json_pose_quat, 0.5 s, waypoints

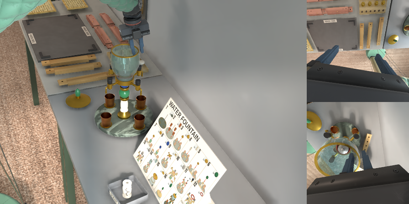R 784 88 342, 16 3 -99, 97 17 17, 24. L 518 636 477, 0 0 -100, 0 -100 0, 110. Base. Camera 631 -1426 1185, 12 80 -58, 99 -11 5
{"right": {"position": [0.784, 0.088, 0.342], "rotation": [0.052, 0.642, 0.762, 0.064], "gripper": 0.024}, "left": {"position": [0.518, 0.636, 0.477], "rotation": [0.000, 1.000, 0.000, -0.001], "gripper": 0.110}, "base": [0.000, 0.000, 0.000]}

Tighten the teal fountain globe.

{"right": {"position": [0.768, 0.116, 0.362], "rotation": [0.030, 0.365, 0.927, 0.077]}, "base": [0.000, 0.001, 0.000]}
